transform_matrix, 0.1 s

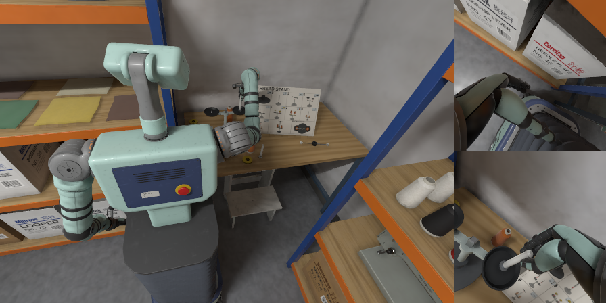R 566 -421 1023, 0 1 -100, 99 -14 0, 2, tips 10 30 104, 21 47 106, 5 43 103. L 195 261 505, 6 -90 -43, -42 -42 81, 81, tips 13 10 103, 18 -89 104, 3 -89 105. Base. Camera -460 -79 1657, 69 -19 -70, -21 -98 6
right matrix: 0.137 0.991 0.005 0.566 0.991 -0.137 0.008 -0.421 0.009 0.004 -1.000 1.023; gripper: 0.002; thumb: 0.010 0.030 0.104; index: 0.021 0.047 0.106; middle: 0.005 0.043 0.103
left matrix: 0.906 -0.418 0.065 0.195 -0.128 -0.417 -0.900 0.261 0.403 0.807 -0.432 0.505; gripper: 0.081; thumb: 0.013 0.010 0.103; index: 0.018 -0.089 0.104; middle: 0.003 -0.089 0.105
base: 0.000 0.000 0.000

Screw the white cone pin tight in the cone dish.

right matrix: 0.571 0.821 0.000 0.567 0.821 -0.571 0.000 -0.420 0.000 0.000 -1.000 1.022; gripper: 0.000; thumb: 0.015 0.040 0.101; index: 0.019 0.038 0.103; middle: 0.005 0.041 0.102
left matrix: 0.906 -0.418 0.065 0.195 -0.128 -0.417 -0.900 0.261 0.404 0.807 -0.432 0.505
